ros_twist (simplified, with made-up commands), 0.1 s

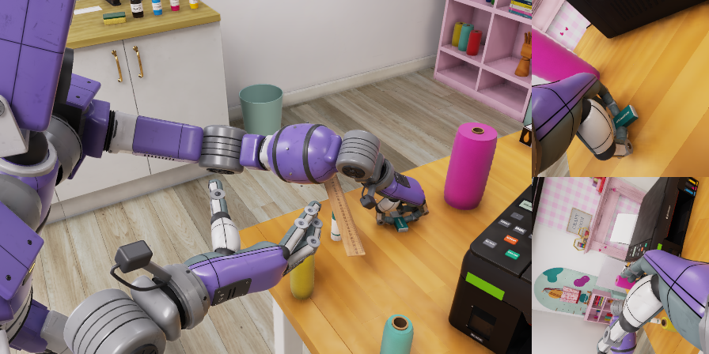R 472 -170 319, 13 98 14, 96 -9 -26, 96, tips 15 -12 123, 21 106 124, 4 106 125, -13 107 122. L 726 161 -2, -3 20 -98, -99 -13 0, 9, tips 18 -29 107, 18 -63 108, 6 -44 75, -10 -40 67. Camera 498 -625 674, -4 82 -58, 100 2 -4

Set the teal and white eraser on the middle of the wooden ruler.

right_twist: {linear: {x: 0.000, y: 0.000, z: 0.000}, angular: {x: 0.00, y: 0.00, z: 0.00}}
right_gripper: {position: 0.096}
right_thumb: {thumb_x: 0.000, thumb_y: 0.000, thumb_z: 0.000}
right_index: {index_x: 0.000, index_y: 0.000, index_z: 0.000}
right_middle: {middle_x: 0.000, middle_y: 0.000, middle_z: 0.000}
right_ring: {ring_x: 0.000, ring_y: 0.000, ring_z: 0.000}
left_twist: {linear: {x: 0.000, y: 0.000, z: 0.000}, angular: {x: 0.00, y: 0.00, z: 0.00}}
left_gripper: {position: 0.007}
left_thumb: {thumb_x: 0.000, thumb_y: 0.000, thumb_z: 0.000}
left_index: {index_x: 0.000, index_y: 0.000, index_z: 0.000}
left_middle: {middle_x: 0.000, middle_y: 0.000, middle_z: 0.000}
left_ring: {ring_x: 0.000, ring_y: 0.000, ring_z: 0.000}
